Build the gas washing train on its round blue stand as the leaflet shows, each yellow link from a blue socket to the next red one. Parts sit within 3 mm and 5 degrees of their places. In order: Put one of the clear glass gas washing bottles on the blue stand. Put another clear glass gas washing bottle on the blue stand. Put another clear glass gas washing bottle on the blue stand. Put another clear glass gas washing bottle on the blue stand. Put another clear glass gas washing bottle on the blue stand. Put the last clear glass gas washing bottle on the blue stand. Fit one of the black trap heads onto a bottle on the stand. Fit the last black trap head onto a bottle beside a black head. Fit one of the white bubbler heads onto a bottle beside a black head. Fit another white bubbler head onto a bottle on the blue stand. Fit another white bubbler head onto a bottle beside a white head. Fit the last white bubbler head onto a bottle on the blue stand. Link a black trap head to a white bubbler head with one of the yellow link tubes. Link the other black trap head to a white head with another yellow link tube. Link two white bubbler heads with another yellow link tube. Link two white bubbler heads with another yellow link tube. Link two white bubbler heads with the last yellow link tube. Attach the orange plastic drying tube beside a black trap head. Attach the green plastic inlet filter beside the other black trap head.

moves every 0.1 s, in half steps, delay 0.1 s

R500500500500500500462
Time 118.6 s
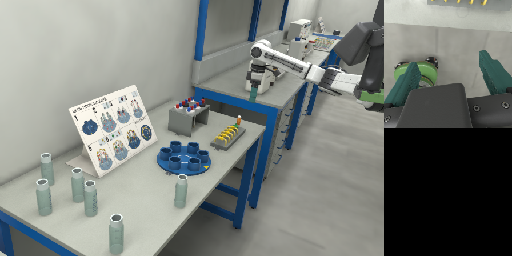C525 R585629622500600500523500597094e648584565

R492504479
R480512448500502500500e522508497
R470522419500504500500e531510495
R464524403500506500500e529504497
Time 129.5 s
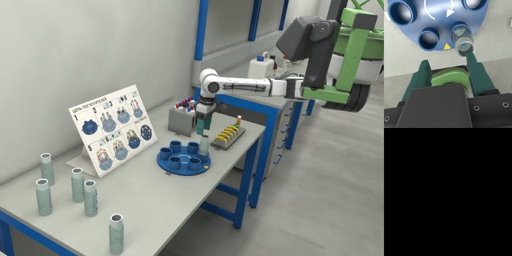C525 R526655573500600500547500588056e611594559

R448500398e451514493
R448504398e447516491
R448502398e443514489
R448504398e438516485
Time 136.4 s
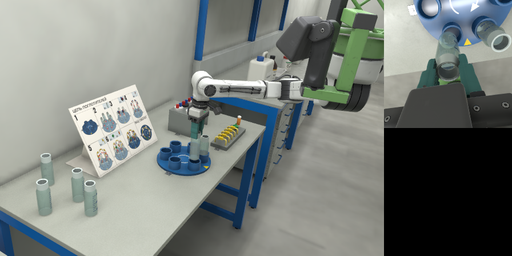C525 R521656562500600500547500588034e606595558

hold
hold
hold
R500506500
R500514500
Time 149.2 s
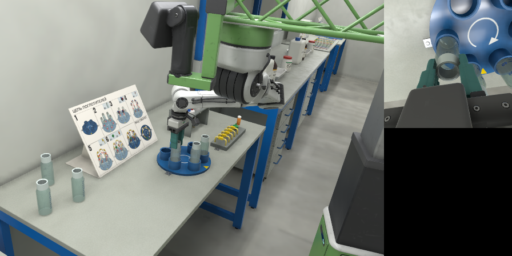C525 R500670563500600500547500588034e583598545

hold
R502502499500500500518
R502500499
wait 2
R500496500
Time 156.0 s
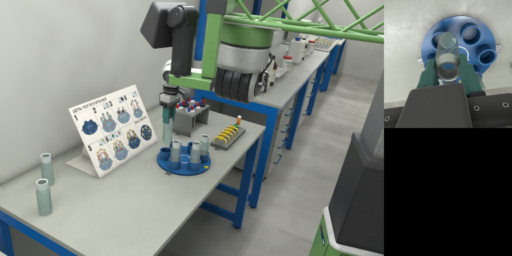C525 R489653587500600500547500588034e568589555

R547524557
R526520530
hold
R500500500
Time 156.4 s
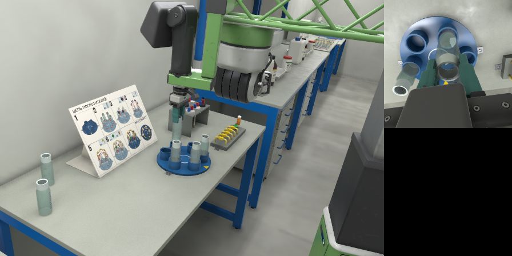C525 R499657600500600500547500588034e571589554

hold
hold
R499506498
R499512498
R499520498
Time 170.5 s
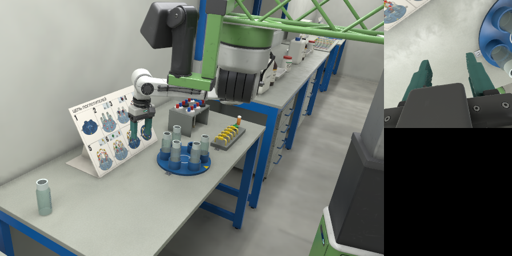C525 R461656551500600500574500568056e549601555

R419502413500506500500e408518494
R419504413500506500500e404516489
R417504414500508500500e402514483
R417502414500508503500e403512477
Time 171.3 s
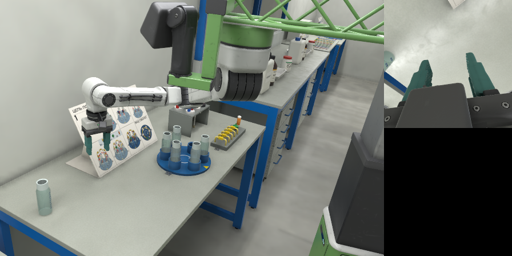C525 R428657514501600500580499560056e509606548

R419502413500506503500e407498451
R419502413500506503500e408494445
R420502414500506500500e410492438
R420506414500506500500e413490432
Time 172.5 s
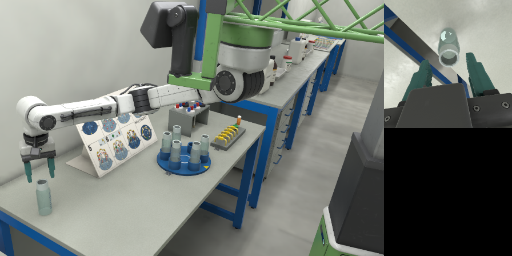C525 R394663477500600500585500553056e469604519

hold
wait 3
R501526502
R504550502500500500472
R503548500
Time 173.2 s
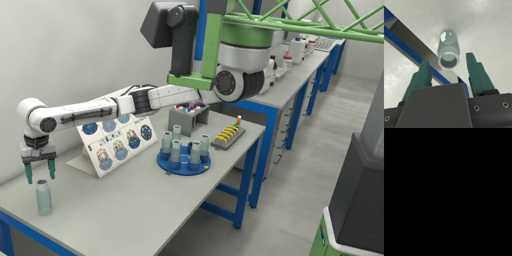C525 R394665477500600500585500553056e470605519

R500526500
R500510500
hold
hold
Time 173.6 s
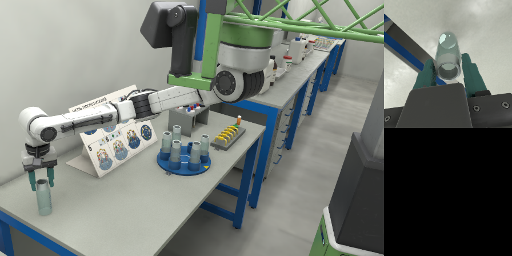C525 R394672477500600500585500553038e471609517

hold
R503470498e497484510
R508440494e495474518
R521420485500498500500e499474523
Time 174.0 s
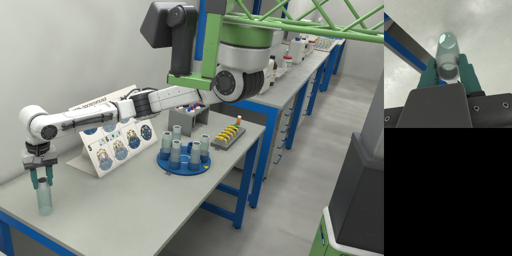C525 R395669477500600500585500553034e471608518

R539420472500496500500e506482523
R552422463502494499500e508484521
R557426460500494500500e504470527
R562432456499494498500e499454530
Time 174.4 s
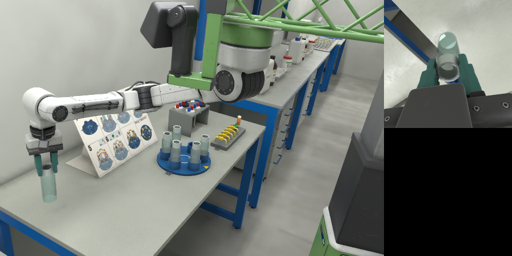C525 R403652471499600500583500555034e472603522

R565434457499494498500e496436532
R567436456e492438523
R562436456500496500500e489430520
R554444462499496498500e489442512
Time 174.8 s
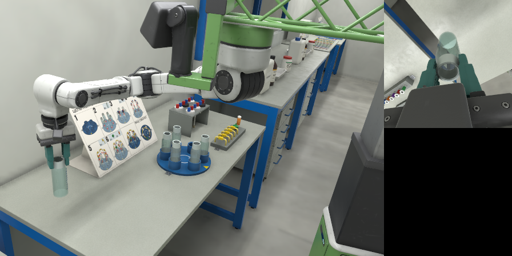C525 R416639463499600500581501558034e471592528

R543456470500496497500e491462504
R525476483
R510490493
R502498499
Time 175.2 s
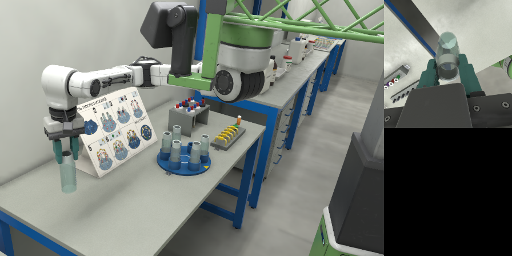C525 R424632458500600500580500560034e469584530

hold
hold
B500499499
B498495498
B495489495
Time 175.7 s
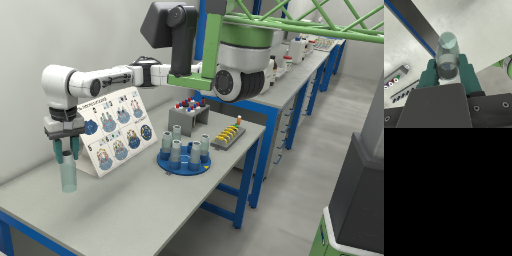C525 R424632458500600500580500560034e469584530

B492484492
B490479490
B488474488
B485469485
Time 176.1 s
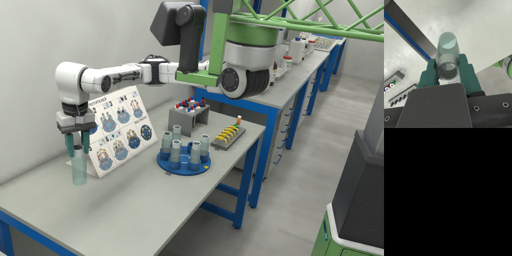C525 R429632470500600500582500558034e476584539

B483464483
B481461481
B480458479
B479455478
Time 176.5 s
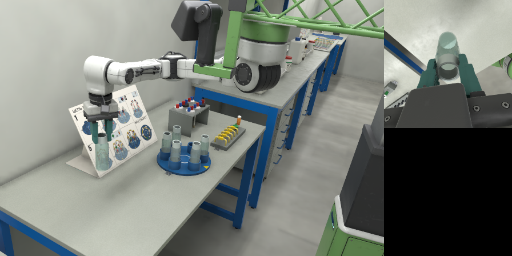C525 R442632494500600500585500553034e491584559

B477452477
B476450476
B476450475
B476449475
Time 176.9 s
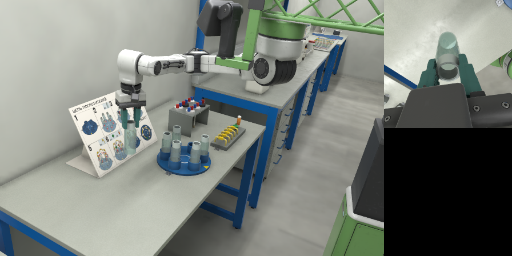C525 R461632524500600500588500547034e513584585

B475449476
B476450476
B477452476
B478454477
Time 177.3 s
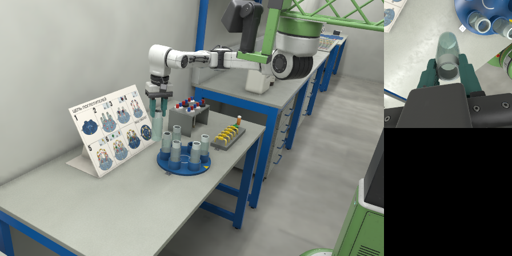C525 R482632555500600500591500540034e539584612

B479456479
B480459480
B482462482
B484466484
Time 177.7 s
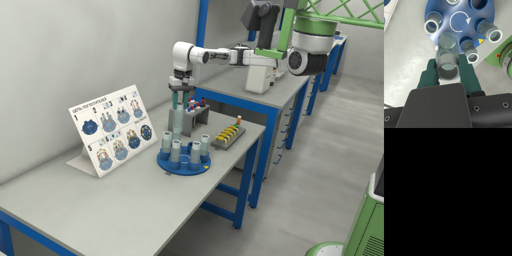C525 R502632579500600500594500534034e564584633

B486471486
B489476488
B492481491
B494487493
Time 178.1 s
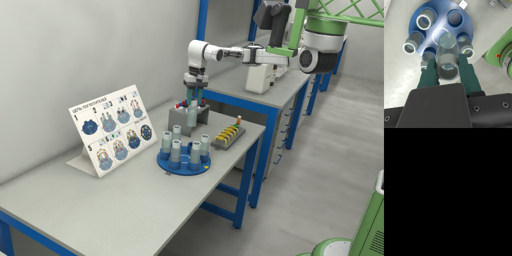C525 R515631593500600500595500531034e581584646

B496492496
hold
hold
hold
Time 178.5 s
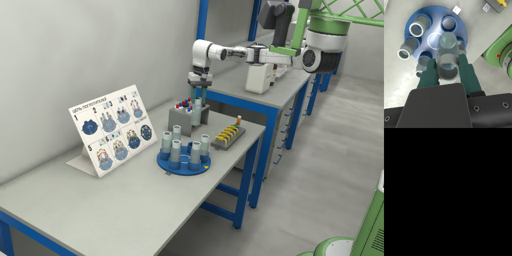C525 R519632598500600500595500530034e586584650

hold
R503528505
R505560511
R506586515
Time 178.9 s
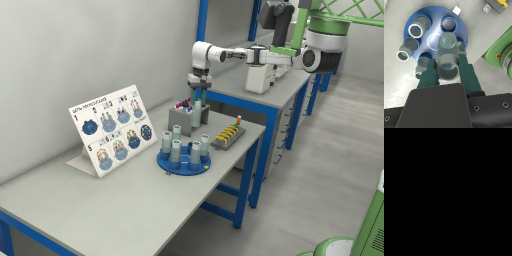C525 R519633598500600500595500530034e586585650

R505592511e521548495
R505586507e514540492
R502568503e509532491
R500538500
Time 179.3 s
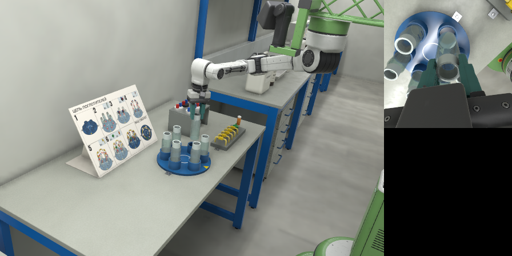C525 R520653600501600500595499530034e590595649

R500512500
hold
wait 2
R502506499
R502514499
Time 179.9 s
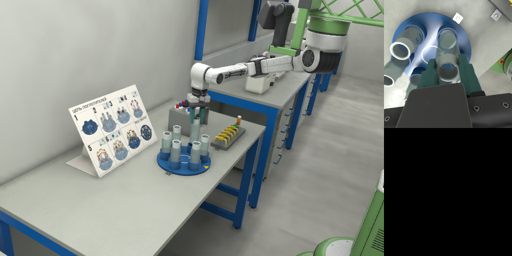C525 R520657600500600500595500530034e591598649

R502522499
R500526500
R500534500
R500538500
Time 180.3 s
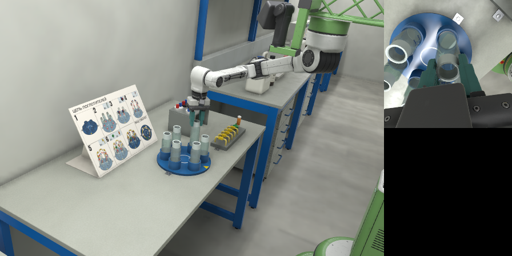C525 R520661600500600500595500530034e592600648

R500536500
R500528500e503508498
R502520499
R500512500
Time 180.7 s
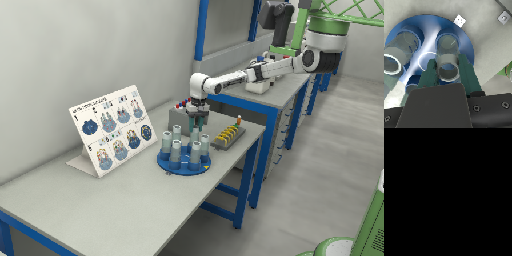C525 R520668600500600500595500530034e592603646

hold
R500502500
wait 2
R500502500501500502518
R500500500
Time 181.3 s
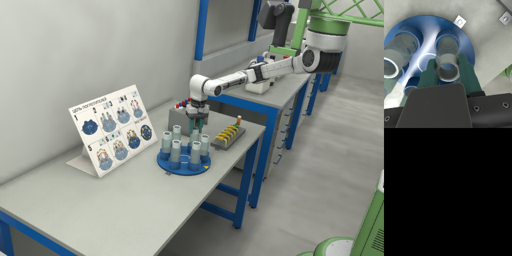C525 R520670600500600500595500530034e592604646

hold
hold
R500498500
R500488500500500500493
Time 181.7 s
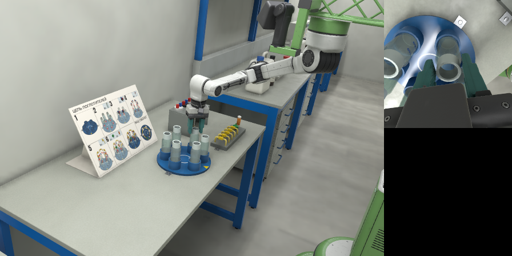C525 R520670600500600500595500530048e592604646

R500462500
R499438506500504500500
R495434538500512500500e507464520
R487444572500522500500e517462525
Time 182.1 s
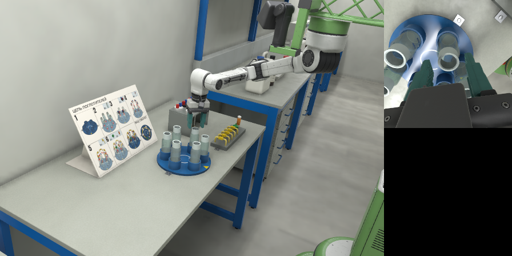C525 R520661601500600500596500528051e592601647

R484462599500530500500e523470523
R482476610500534500500e525480519
R481488616500534500500e522488514
R480492617500534500500e511488509
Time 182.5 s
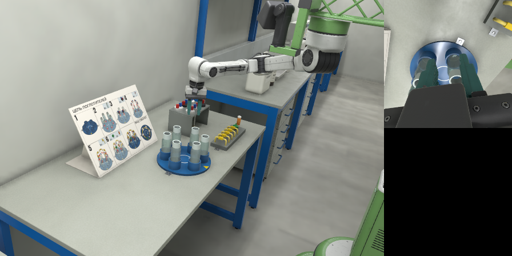C525 R517654619500600500600500510036e596595652

R480494617500536500500e506484508
R481494619500536500500
R481494616500536500500
R480496617501536502500
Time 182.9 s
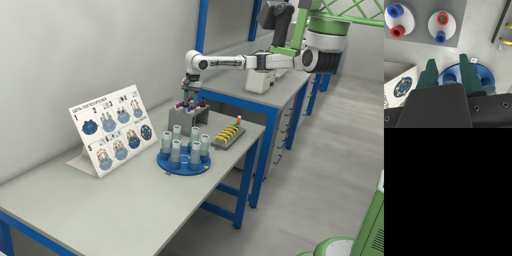C525 R512653643500600500599500484036e598592654

R480498617501536502500e472482495
R480504614501534502500e464480491
R483516595502526499500
R489526571503518500500
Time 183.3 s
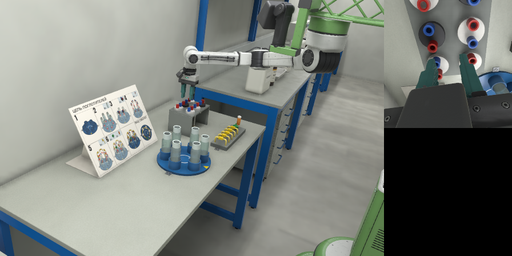C525 R508653668500600499592500460036e592589652

R493520539503510500500
hold
hold
hold
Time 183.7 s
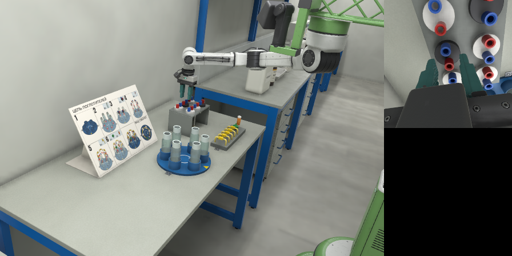C525 R506657677500600500588500452036e587589650

hold
R497520500500498500500
R497538500500496500474
R499538498
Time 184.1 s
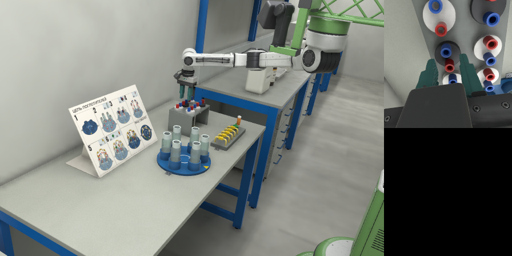C525 R506659677500600500588500453036e587590649

R500522500
R501510502
R500504500
hold
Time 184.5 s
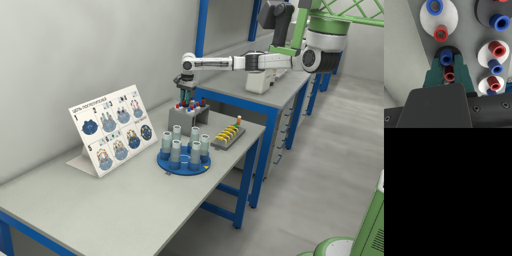C525 R506664677500600500588500453021e586592647

hold
R500474500
R500446500500500500494e508474514
R500416497500494500500e512458521
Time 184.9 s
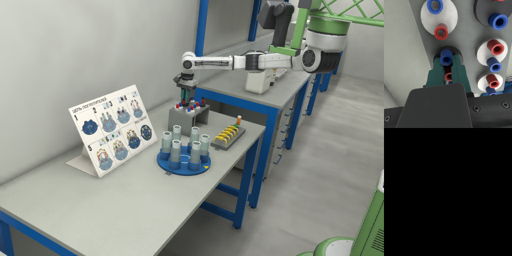C525 R506663677500600500589500454015e586592648

R502402489498486501500e517450525
R507408461500470500500
R511428429499454498500
R512454406499440498500
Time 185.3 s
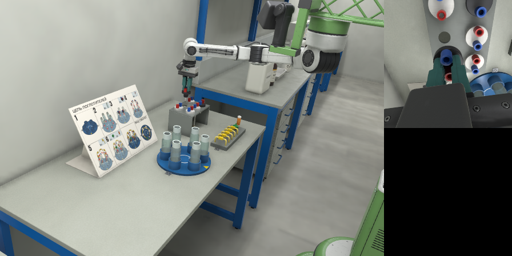C525 R507643672500600501595501467015e590583653

R512472399499432498500e525490512
R514486395500430500500e516496508
R514492395500430500500e511498505
R513496393497430500500e503502500
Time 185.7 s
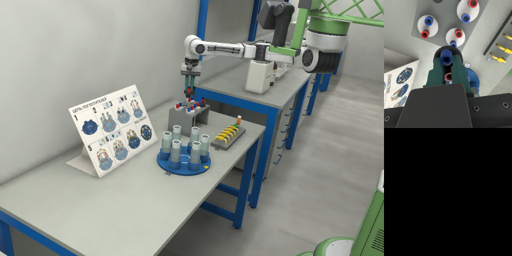C525 R509637651499600501599500514015e595581656

R513496393499430498500e496502498
R515498392499430498500e490498497
R513500393499430498500
R511500394499430498500
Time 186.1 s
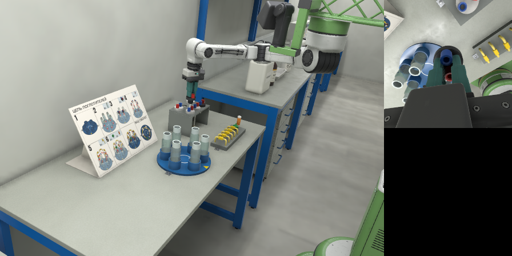C525 R513637629500600500580500560015e595581655

R513502393500430500500
R513504393500430500500e471500486
R513504393498430501500e463496482
R512506396499430498500
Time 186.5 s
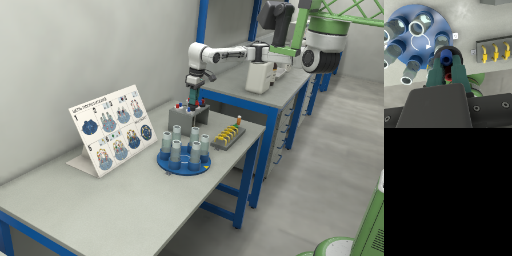C525 R515637607500600501540500592015e590582653

R515508396499430498500
R514508395500430500500
R513510393500432500500e446500465
R513516393500434500500e446502462
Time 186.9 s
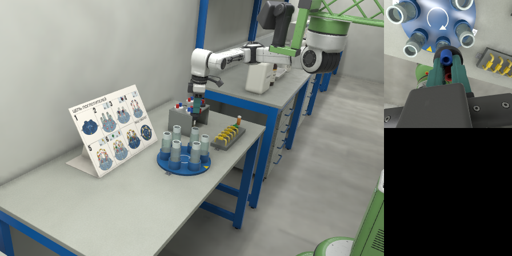C525 R518639588500600500497500600015e580582648

R512520399500436500500e446504457
R511528414498448501500
R508534435500464500500
R505524465500482500500
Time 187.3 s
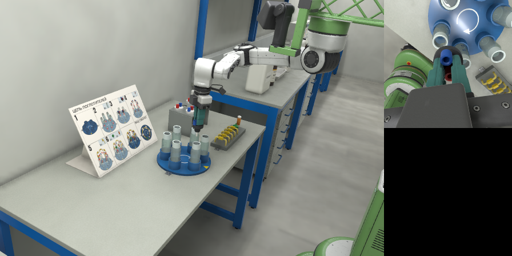C525 R521643568500600500454500589015e570583639

hold
hold
hold
hold
R501506502
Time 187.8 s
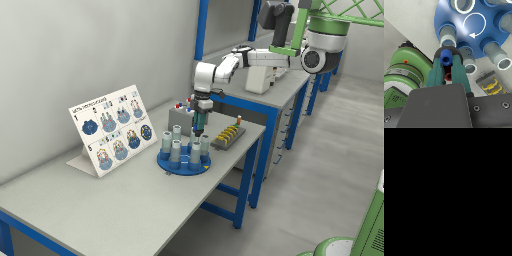C525 R521646563500600500447500585015e567585636

R501514502
R500528500
R500536500
R502538499
